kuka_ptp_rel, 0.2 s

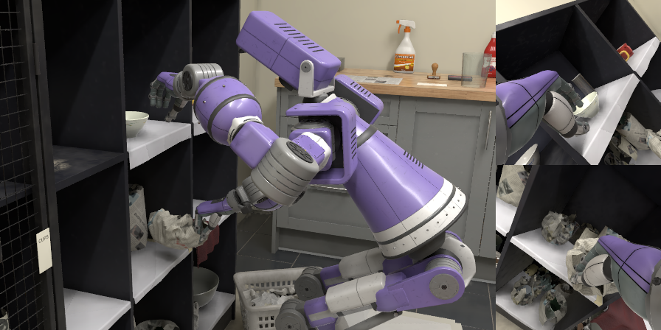R joints 72 15 -78 122 -17 -97 69, 452 69 603, 29 4 -96, 95 13 29, 0, tips 17 48 124, 23 56 127, 4 43 123, -12 47 122. L joints 125 98 -50 131 114 -41 -6, 467 236 996, 52 -31 -80, -57 57 -59, 30, tips 15 -24 125, 21 -69 126, 4 -69 125, -13 -69 122. Torso joints 175. Camera -152 1439 1245, 31 -91 -27, -94 -33 2

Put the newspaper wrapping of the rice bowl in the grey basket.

R: PTP_REL {A1 -3.57, A2 4.63, A3 -1.53, A4 4.81, A5 -3.76, A6 -0.93, A7 1.68}
L: PTP_REL {A1 0.05, A2 -0.01, A3 0.12, A4 0.13, A5 -0.12, A6 -0.07, A7 0.24}
L: GRIP(29.7)
